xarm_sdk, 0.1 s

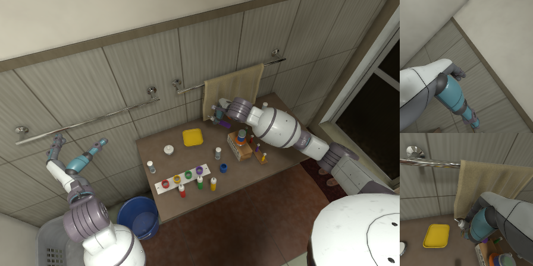R 803 -137 206, 17 32 -93, 84 -55 -3, 8, tips 20 38 154, 23 77 156, 9 56 78. L 680 406 525, 85 -52 -10, -52 -86 3, 119, tips 21 13 152, 30 -130 154, 6 -130 154. Base. Camera 176 224 1106, 53 -23 -82, -42 -91 -2
right.set_servo_cartesian([803.4, -137.2, 206.1, -178.0, -21.0, 56.1])
right.set_gripper_position(59)
right.move_thumb(19.8, 38.0, 153.5)
right.move_index(23.3, 77.5, 155.6)
right.move_middle(8.9, 55.9, 78.1)
left.set_servo_cartesian([680.4, 406.4, 524.9, 160.9, -84.0, -12.2])
left.set_gripper_position(850)
left.move_thumb(21.4, 13.5, 151.9)
left.move_index(29.9, -129.6, 153.6)
left.move_middle(5.8, -130.1, 154.5)
base.move(0.0, 0.0, 0.0)

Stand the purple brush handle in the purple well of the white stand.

right.set_servo_cartesian([785.1, -107.2, 225.0, -177.3, -30.7, 56.5])
right.set_gripper_position(0)
right.move_thumb(23.8, 62.0, 145.6)
right.move_index(27.2, 53.2, 147.5)
right.move_middle(8.9, 55.9, 78.0)
left.set_servo_cartesian([680.7, 406.2, 524.9, 160.9, -83.9, -12.1])
